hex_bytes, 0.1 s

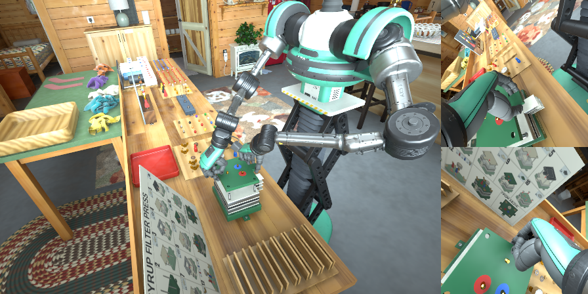R -42 591 633, 24 97 10, -90 26 -35, 0, tips 21 44 80, 17 48 125, 6 43 74, -10 40 66, -22 39 60. L 94 583 682, 0 100 0, 36 0 -93, 26, tips 15 -24 124, 23 -65 125, 5 -65 125, -10 -43 56, -22 -42 51. Base. Camera 719, -3 58 81, 100 5 0

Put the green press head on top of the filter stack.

81A803804800800800FFF8008008008008008008008008008008008008008008007FA81C7FE800800800E22800800800800800800800800800800800800800800800800800800
